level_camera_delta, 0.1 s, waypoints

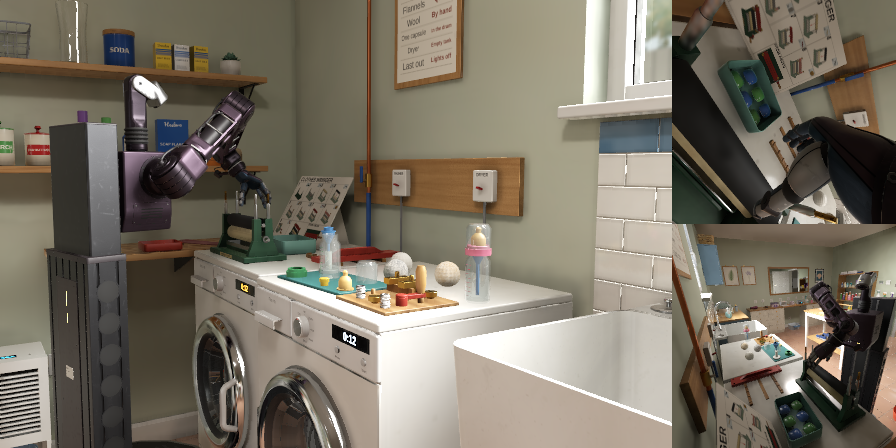R -277 127 2089, 15 91 -39, 84 9 54, 78, tips 13 -6 104, 18 84 105, 4 85 105, -10 85 102, -24 83 88. Base. Camera 1157, 0 9 100, 100 0 0

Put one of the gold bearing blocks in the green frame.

R529478484502498512499t500500500i500500500m500501500r500500500l500501500 B500500500
